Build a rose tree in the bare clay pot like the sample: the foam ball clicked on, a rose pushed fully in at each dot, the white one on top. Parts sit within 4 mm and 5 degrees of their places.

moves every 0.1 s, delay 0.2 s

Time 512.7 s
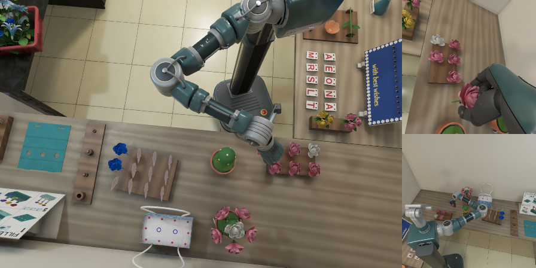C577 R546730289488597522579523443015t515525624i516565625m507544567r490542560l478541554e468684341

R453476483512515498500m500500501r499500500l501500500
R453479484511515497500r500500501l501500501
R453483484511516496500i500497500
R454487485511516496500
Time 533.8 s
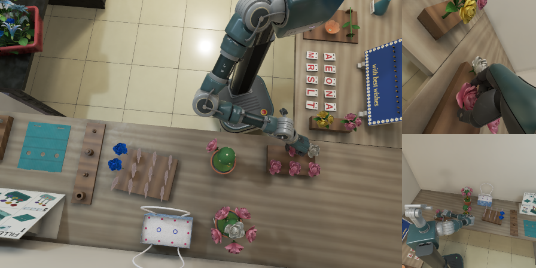C577 R600792299499595469600499495021t515520624i515569625m506544573r490540565l479539558e499734337

R500471501t500503500m500500497r500500497
R500468500t500503500m500500497l500501498
R501472500t500504499r499501499
R501481501t500505499
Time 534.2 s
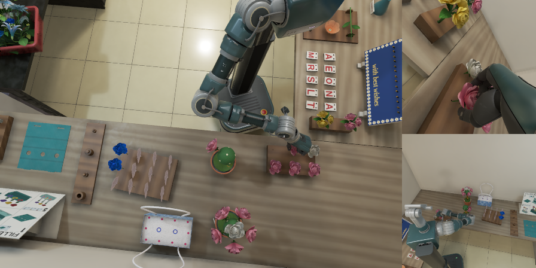C577 R600784299499595469600499495018t515522624i515567625m506544569r491540561l479539556e498730335

R501490502
hold
hold
hold
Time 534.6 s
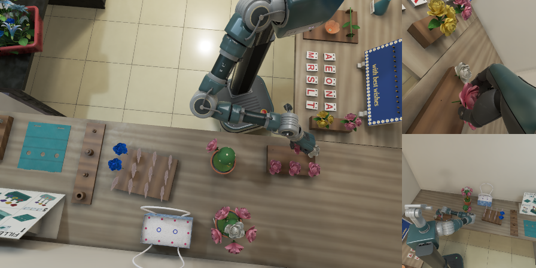C577 R600777299499595469600499495017t515523624i515567625m506544568r490541561l479540555e498729334

R497490499501501501500t500503500i501496499
R493478496503503502500
R486465492504504503500
R481459490505506504500
R474455487506508505500
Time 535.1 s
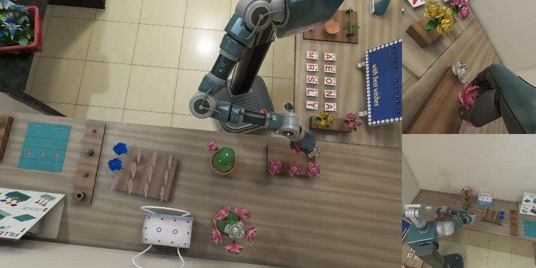C577 R598772298497596471600501492017t515523624i516566625m506544568r490541561l479540555e496725332

R470455485508509506500e487469489
R466457483509510507500
R463460482510511507500
R460463481510512507500t500504499i500496499r500501499
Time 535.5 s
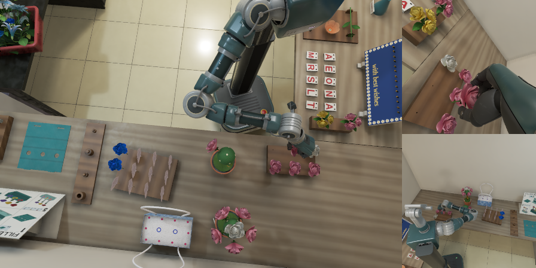C577 R585752292486598483598510480016t515524624i516566625m506544568r490541561l479540555e491713328

R458465482510513507500t500503500i500497500
R457467482510514506500
R456468482510515506500
R454470482510515506500t500504499i500495499
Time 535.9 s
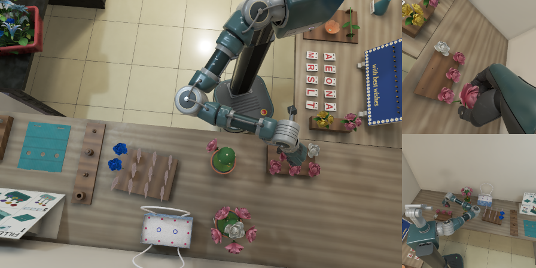C577 R570740286477597498592521468016t515524624i516566625m506544568r490542560l479540555e486704328

R453471482510515506500
R453473483510516505500
R454474484510517504500t500504499
R454476485510517504500
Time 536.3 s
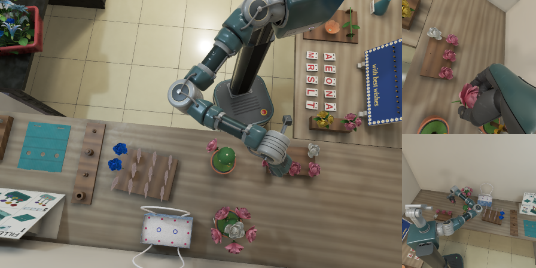C577 R548726278472594520580534451015t515524624i515565625m506544568r490542560l479540555e482697329

R455477486509517504500
R456478487509517503500e496485501
R458479489509518502500
R459481490509518501500
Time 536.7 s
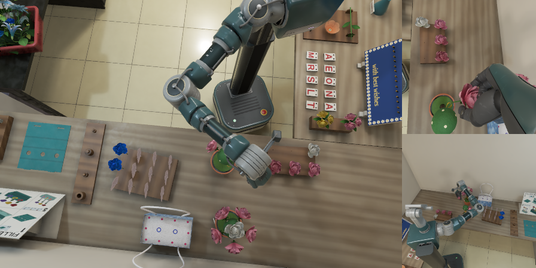C577 R532718273474589537567544440015t515525624i515565625m506544568r490542560l479540555e480691329

R461483490509518501500
R462485491509518500500
R465486492508518500500e500484498
R466489494508518499500
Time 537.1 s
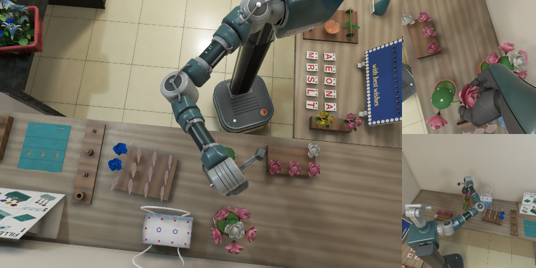C577 R513710269488582555549554431015t515525624i515565625m506544568r490542560l479540555e480687329

R467490495508518498500
R470493496508518497500
R473495496507518497500
R475500498506518496500
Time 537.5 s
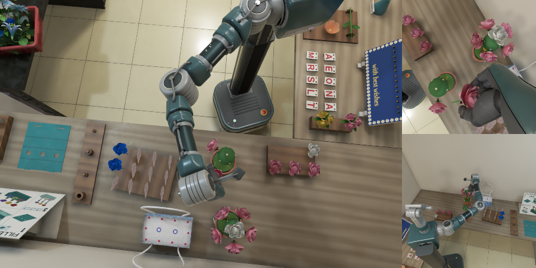C577 R502706266503576565534560428015t515525624i515565625m506544568r490542560l479540555e480682328

R477503500506517495500
R480508502506517494500
R484513503506518494500
R488521506506518493500
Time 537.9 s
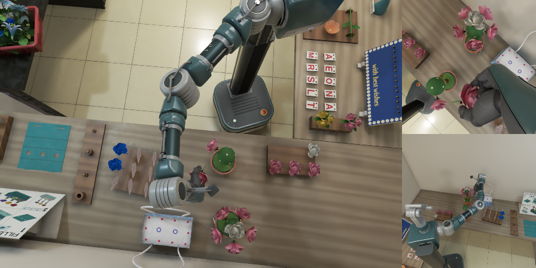C577 R491707265528568568519566427014t515525624i515565625m506544568r490542560l479540555e480682328

R493529509506517493500
R499540512505516492500
R506547515504515492500e479521527
R510547516502512493500e479515527
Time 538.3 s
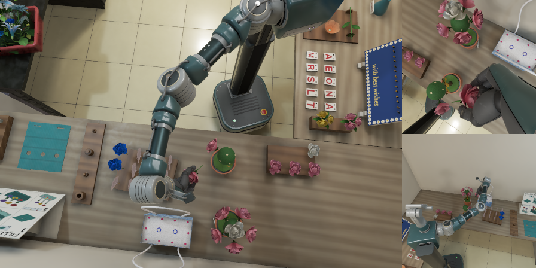C577 R489718267550558564509570429014t515525624i515565625m506544568r490542560l479540555e474688334

R513541515501509495500
R512531511501506497500t500504500i501495499
R510521507t500505500
R505510504500502499500t500506499i501494498m500501499r500500499l500500499
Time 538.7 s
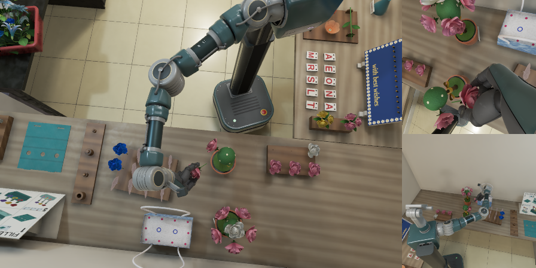C577 R493733272562552558505572431014t515525624i515565625m506544568r490542560l479540555e467693344

Rt500504499i500496499
hold
Rm500500501l501500501
Rr500500501
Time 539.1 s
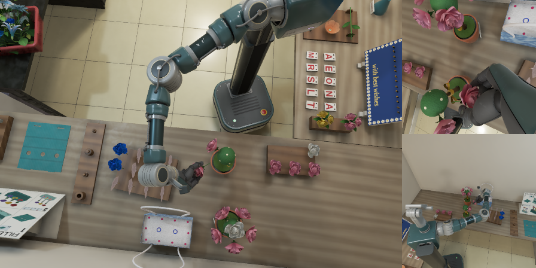C577 R494737272564551557504572431014t515526624i515564625m506544567r490541559l478540554e466693345

R505499500498498502500
R512499498496494504500
R518498497494491505500
R519498496493491506500
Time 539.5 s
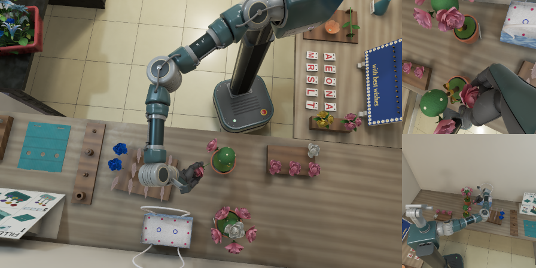C577 R496738272561554558505570429014t515526624i515564625m506544567r490541560l479540555e467693345

R517499499494493505500
R513501504
R510503508
R507503508
